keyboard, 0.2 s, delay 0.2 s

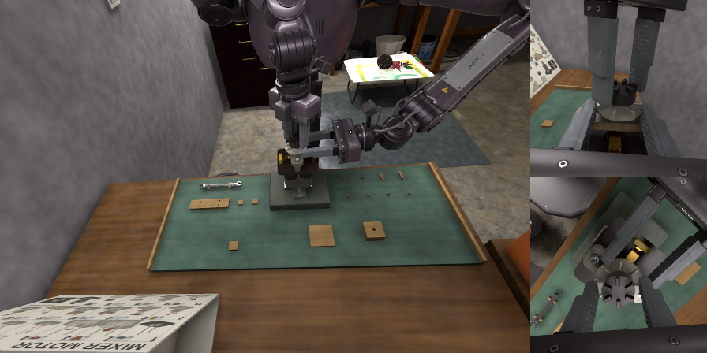R 24 402 482, 0 100 0, 68 0 -73, 41. L 46 426 480, -100 8 3, 3 0 100, 45. Base. Camera 623, -9 74 67, 99 13 0

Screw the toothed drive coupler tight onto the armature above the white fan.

R> f1 x14 L> x1
